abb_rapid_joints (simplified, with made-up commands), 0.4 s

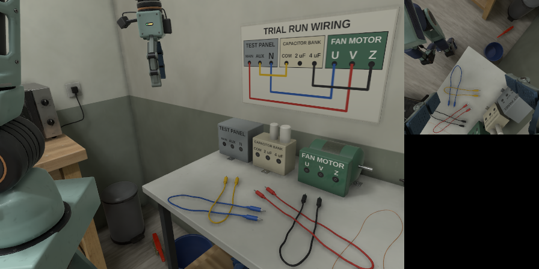R joints -7 9 54 96 -7 79 62, 268 344 340, 0 0 -100, 0 100 0, 138. Torso joints 373. Base. Camera 354 -405 447, 3 94 -35, 100 -6 -8
MoveAbsJ [-7.1,8.6,54.0,95.6,-7.1,79.3,62.1], v10, fine, tool0;
g_MoveTo 138.0;
Set_torso [373.3];
Set_base [0.0,0.0,0.0];

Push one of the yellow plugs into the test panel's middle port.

MoveAbsJ [-7.2,8.6,54.1,95.6,-7.2,79.4,62.4], v100, fine, tool0;
Set_base [24.7,-23.1,0.0];
